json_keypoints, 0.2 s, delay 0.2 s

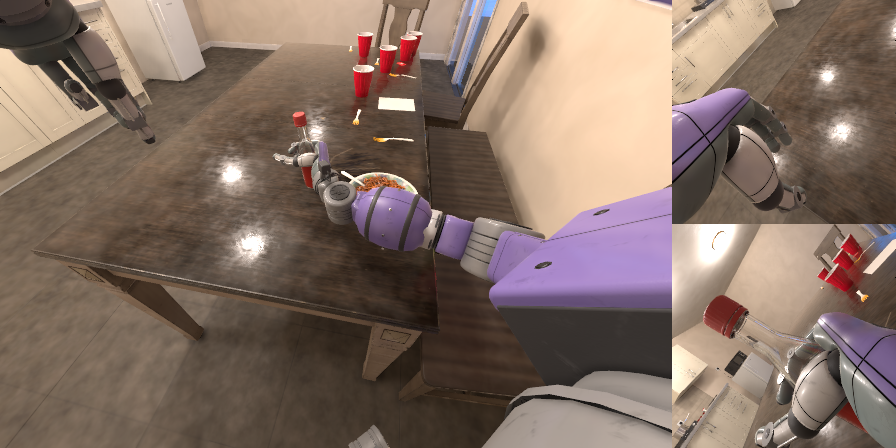R 689 -255 168, 87 50 1, 49 -87 6, 12, tips 15 0 124, 19 29 100, 6 24 82, -8 24 80. L 546 -4 360, -1 -13 -99, -99 -16 3, 48, tips 15 -15 124, 24 -78 125, 6 -79 125, -10 -40 66. Camera 165 -44 506, 55 -37 -75, -56 -83 0
{"right": {"points": [585.2, -314.0, 167.2, 681.7, -240.9, 167.0, 697.2, -268.2, 169.0], "thumb": [14.9, 0.1, 123.9], "index": [18.6, 29.0, 100.1], "middle": [5.6, 24.2, 81.8], "ring": [-8.2, 23.9, 80.4]}, "left": {"points": [546.9, 12.0, 478.5, 511.9, -9.4, 360.7, 579.4, 1.5, 358.5], "thumb": [15.1, -14.8, 124.4], "index": [23.7, -77.7, 125.4], "middle": [5.8, -78.5, 125.4], "ring": [-9.7, -40.0, 66.0]}}

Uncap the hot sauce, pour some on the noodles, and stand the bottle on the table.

{"right": {"points": [529.9, -272.1, 178.1, 607.0, -179.4, 170.2, 626.6, -199.7, 173.7], "thumb": [12.3, 2.3, 124.8], "index": [18.5, 27.7, 98.8], "middle": [6.7, 23.3, 72.5], "ring": [-7.3, 21.3, 70.1]}, "left": {"points": [516.6, 1.0, 466.4, 482.6, -30.9, 351.0, 546.6, -14.7, 346.6], "thumb": [15.1, -16.1, 124.4], "index": [23.7, -77.1, 125.3], "middle": [6.8, -77.7, 125.3], "ring": [-9.8, -40.1, 66.4]}}
